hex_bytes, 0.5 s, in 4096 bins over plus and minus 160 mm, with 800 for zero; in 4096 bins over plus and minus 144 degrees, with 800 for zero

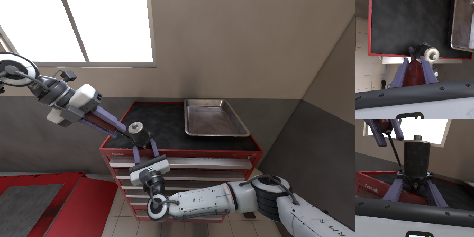R -151 358 375, -39 -16 91, 92 -9 38, 55. L -214 272 327, 45 85 28, 84 -51 18, 32. Camera 389, 0 56 83, 100 0 0

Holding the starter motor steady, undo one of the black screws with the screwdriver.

800800800800800800A697FB800801802803B55FD2
